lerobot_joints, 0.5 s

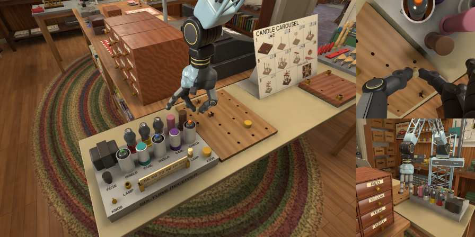R joints 26 39 5 105 -5 35 -33, 670 -248 101, 1 -1 -100, 96 27 1, 7, tips 0 -16 174, 30 107 170, 0 14 177, -30 106 172. Torso joints 506. Camera 398 239 560, 44 -59 -68, -82 -58 -3
{"j1.pos": 25.8, "j2.pos": 39.3, "j3.pos": 4.9, "j4.pos": 104.8, "j5.pos": -5.5, "j6.pos": 35.4, "j7.pos": -33.5, "grip.pos": 5, "thumb_x.pos": 0.0, "thumb_y.pos": -16.5, "thumb_z.pos": 174.2, "index_x.pos": 30.3, "index_y.pos": 107.3, "index_z.pos": 170.2, "middle_x.pos": 0.0, "middle_y.pos": 13.8, "middle_z.pos": 177.5, "ring_x.pos": -30.3, "ring_y.pos": 106.0, "ring_z.pos": 171.6, "t1.pos": 505.6}

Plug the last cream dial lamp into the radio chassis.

{"j1.pos": 23.8, "j2.pos": 30.7, "j3.pos": 9.9, "j4.pos": 106.7, "j5.pos": -6.3, "j6.pos": 42.9, "j7.pos": -39.3, "grip.pos": 0, "thumb_x.pos": 0.0, "thumb_y.pos": 16.0, "thumb_z.pos": 155.6, "index_x.pos": 30.3, "index_y.pos": 99.4, "index_z.pos": 174.9, "middle_x.pos": 0.0, "middle_y.pos": -37.5, "middle_z.pos": 140.2, "ring_x.pos": -30.3, "ring_y.pos": 107.6, "ring_z.pos": 170.5, "t1.pos": 505.5}
